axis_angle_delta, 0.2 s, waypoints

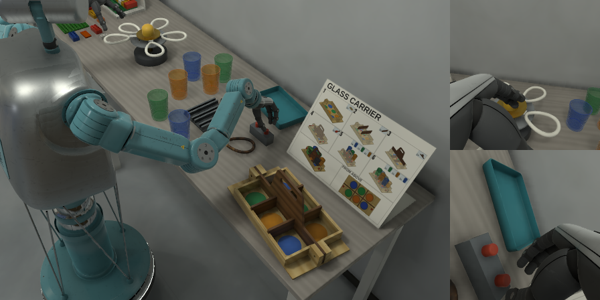R 668 -252 78, 9 -34 -94, 97 26 0, 32, tips 15 23 125, 21 70 125, 5 71 125. L 428 398 274, 33 -58 -74, -87 -50 0, 96, tips 15 12 123, 21 -106 124, 4 -106 125. Base. Camera -161 -1088 1086, 43 57 -70, 80 -60 1

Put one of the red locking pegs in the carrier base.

right position: -0.3 0.3 -1.6; gripper: 3.2; thumb: 0.0 0.0 0.0; index: 0.0 0.0 0.0; middle: 0.0 0.0 0.0
base: 0.0 0.0 0.0
